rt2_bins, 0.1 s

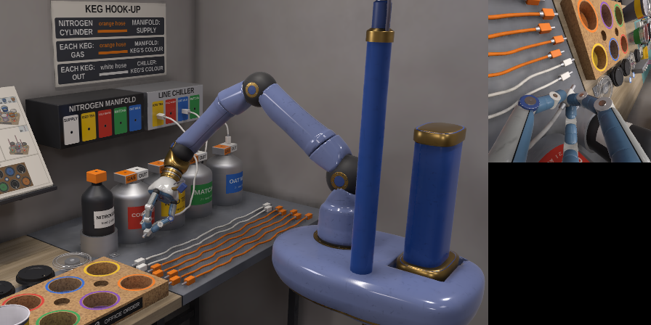R 554 222 92, -12 68 -72, 77 52 36, 6, tips 0 -14 146, 4 2 142, -12 9 147. Base. Camera -568 1346 702, 56 -79 -26, -81 -58 2

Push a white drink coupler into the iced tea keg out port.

0 128 122 144 123 116 136 255 128 128 128 128 128 128 128 128 128 128 128 128
